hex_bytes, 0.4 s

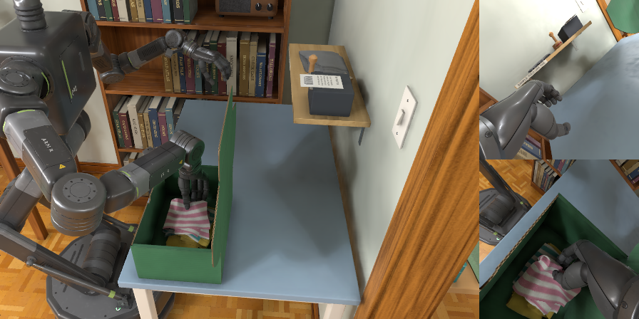R -137 792 786, -3 92 -40, 8 40 91, 3, tips 16 40 123, 21 58 125, 4 58 125, -13 54 121, -28 56 110. L -70 672 1338, 43 88 -19, -80 47 36, 50, tips 15 -14 124, 21 -79 126, 4 -79 125, -13 -80 122, -28 -82 109. Base. Camera 1623, 1 62 78, 100 -1 0

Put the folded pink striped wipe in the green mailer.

80584382085A806804FFF8008008008008008008008008008008008008008008007F98018048008008007B4800800800800800800800800800800800800800800800800800800
